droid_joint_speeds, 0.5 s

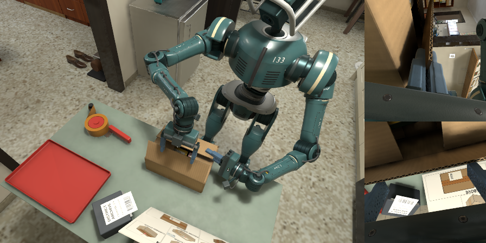R joints 84 28 -77 88 72 -89 50, 560 -108 193, 27 5 -96, -13 99 1, 110. L joints 30 21 -38 83 -64 67 -9, 447 -23 122, -12 -99 -8, -31 -4 95, 3. Torso joints 477. Base. Camera 910 78 893, -55 -28 -79, -51 86 6

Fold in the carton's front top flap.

[-0.13, 0.18, -0.12, 0.37, -0.10, 0.12, 0.23, 0.00, 0.00, 0.08, 0.01, 0.29, -0.21, -0.11, -0.27, 1.00, -0.007, 0.000, 0.000, 0.000]
